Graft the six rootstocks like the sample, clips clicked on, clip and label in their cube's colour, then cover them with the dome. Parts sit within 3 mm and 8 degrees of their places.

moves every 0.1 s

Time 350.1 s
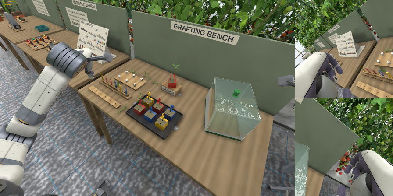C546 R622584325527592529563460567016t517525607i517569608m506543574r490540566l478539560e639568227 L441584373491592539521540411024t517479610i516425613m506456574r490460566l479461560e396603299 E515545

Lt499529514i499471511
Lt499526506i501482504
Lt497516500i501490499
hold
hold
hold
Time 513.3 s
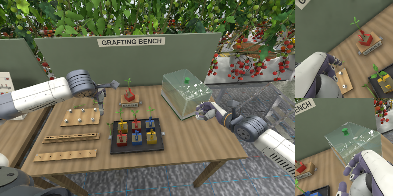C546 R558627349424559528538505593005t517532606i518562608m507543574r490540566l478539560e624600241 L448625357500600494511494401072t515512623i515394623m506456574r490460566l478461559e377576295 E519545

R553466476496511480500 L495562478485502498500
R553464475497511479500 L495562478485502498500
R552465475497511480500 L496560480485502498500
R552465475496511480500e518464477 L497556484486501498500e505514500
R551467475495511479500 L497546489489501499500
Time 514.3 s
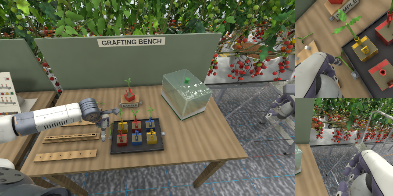C545 R608597326489593536565479573005t517532606i518562608m507543574r490540566l478539560e638572219 L445663345503594465507465406072t515512623i515394623m506456574r490460566l478461559e379586293 E519545

R547470477495513476500
R542473480495513477500
R531480485496511481500
R520487491497507486500
R511494495
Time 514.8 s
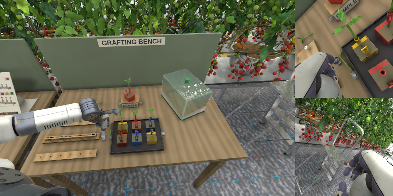C546 R628585317528592528567460563005t517532606i518562608m507543574r490540566l478539560e639568217 L445663345503594465507465406072t515512623i515394623m506456574r490460566l478461559e379586292 E519545

R506497498499501497500
hold
hold
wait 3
R499501500
hold
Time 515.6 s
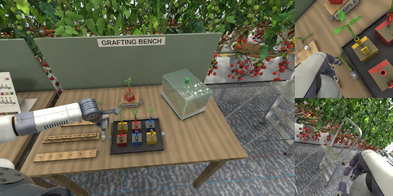C546 R629584316529592527567460563005t517532606i518562608m507543574r490540566l478539560e639568216 L445663345503594465507465406072t515512623i515394623m506456574r490460566l478461559e379586292 E519545

hold
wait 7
L500503500
L500507501
L499511501
L499513501
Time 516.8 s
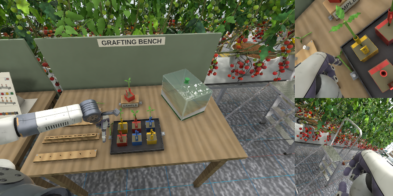C546 R629585316529592527567460563005t517532606i518562608m507543574r490540566l478539560e639568216 L445665346503594465507465406072t515512623i515394623m506456574r490460566l478461559e380587292 E519545

L499514501
L500514500
L500513500
L500513500501499501500
L500511500
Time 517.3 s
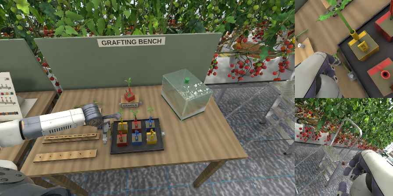C546 R629584316529592527567460563005t517532606i518562608m507543574r490540566l478539560e639568216 L445672346503594466508466406072t515512623i515394623m506456574r490460566l478461559e381591292 E519545

L500509500500500500500
L499507500
L499506500
L499503503
L498503506
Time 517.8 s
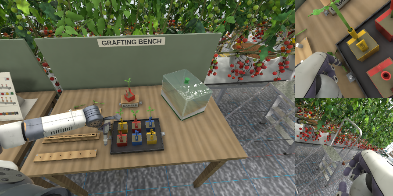C545 R629584317529592527567460563005t517532606i518562608m507543574r490540566l478539560e639568217 L445674347503594466507466406071t515512623i515395624m506456574r490460566l478461559e382592292 E519545

L497503511
L496502515
L496502517
L496500518
L496500517
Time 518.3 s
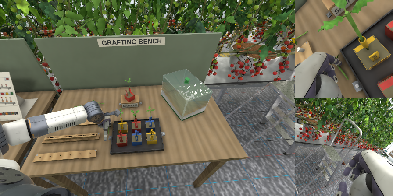C546 R629585316529592527567460563005t517532606i518562608m507543574r490540566l478539560e639568216 L443675352503594466507465406072t515512623i515394624m506456574r490460566l478461559e384593294 E519545

L496499517
L497499516
L497500514
L498500510
L498499507
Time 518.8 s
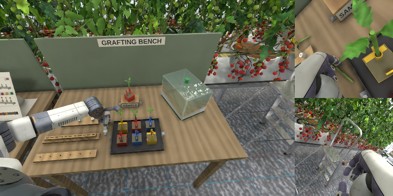C546 R629584316529592527567460563005t517532606i518562608m507543574r490540566l478539560e639568216 L442675360503594465507465406072t515512623i515394624m506456574r490460566l478461559e386595296 E519545

L499497503
L500494499
L500487498
L500481499
L500476500
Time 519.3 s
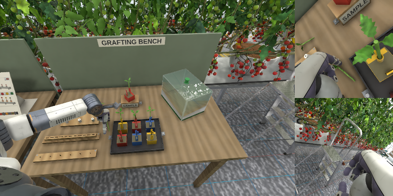C546 R629584316529592527567460563005t517532606i518562608m507543574r490540566l478539560e639568216 L441670360503594466507466406072t515512623i515394624m506456574r490460566l478461559e385593296 E519545

L500475500
L500482500
hold
hold
hold
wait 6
